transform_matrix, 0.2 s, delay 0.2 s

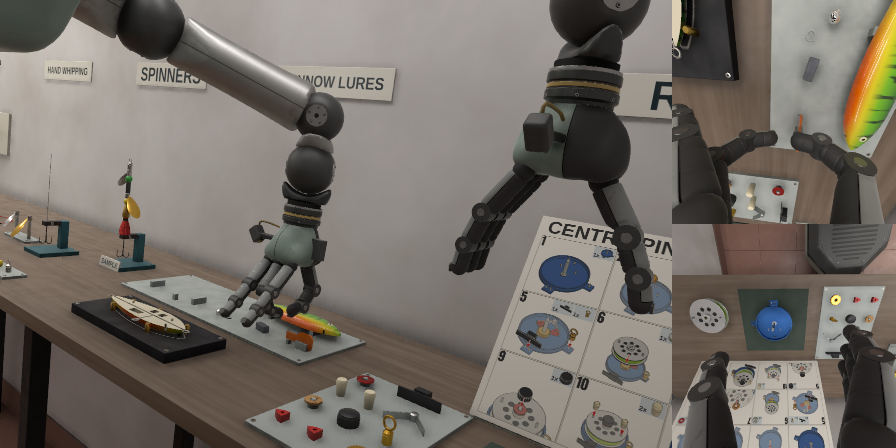R 375 -454 238, 0 0 -100, 0 100 0, 126, tips 0 -75 145, 23 74 147, 0 74 147, -23 74 147. L 537 -41 54, -8 1 -100, 99 -9 -8, 13, tips 0 16 129, 23 -100 131, 0 -14 131, -23 -100 132. Base. Camera -149 -572 324, 83 55 -13, 56 -82 13
right matrix: -1.000 0.000 -0.002 0.375 0.000 1.000 0.001 -0.454 0.002 0.001 -1.000 0.238; gripper: 0.126; thumb: 0.000 -0.075 0.145; index: 0.023 0.074 0.147; middle: 0.000 0.074 0.147; ring: -0.023 0.074 0.147
left matrix: 0.090 0.993 -0.082 0.537 0.996 -0.090 0.006 -0.041 -0.001 -0.082 -0.997 0.054; gripper: 0.013; thumb: 0.000 0.016 0.129; index: 0.023 -0.100 0.131; middle: 0.000 -0.014 0.131; ring: -0.023 -0.100 0.132
base: 0.000 0.000 0.000

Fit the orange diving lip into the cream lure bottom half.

right matrix: -1.000 0.000 -0.001 0.374 0.000 1.000 0.001 -0.454 0.001 0.001 -1.000 0.238
left matrix: 0.097 0.993 -0.070 0.555 0.995 -0.096 0.008 -0.068 0.002 -0.071 -0.997 0.047; thumb: 0.000 0.017 0.129; index: 0.023 -0.104 0.128; middle: 0.000 -0.014 0.130; ring: -0.023 -0.102 0.129
